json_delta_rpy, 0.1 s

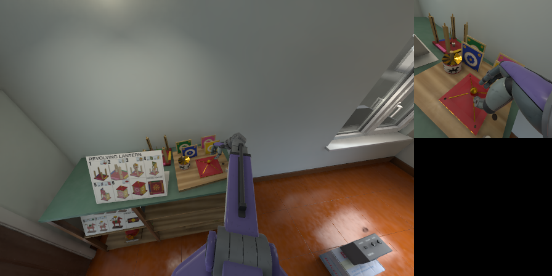R 540 -270 160, 0 39 -92, 100 -6 -2, 31, tips 15 25 122, 21 70 123, 4 70 123, -12 71 120, -27 73 108. Base. Camera 27 123 860, 64 -42 -65, -55 -84 0

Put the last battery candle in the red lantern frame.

{"arm": {"position": {"x": -17.3, "y": -14.7, "z": -6.4}, "rotation": {"roll": 1.1, "pitch": -0.4, "yaw": -1.2}}}
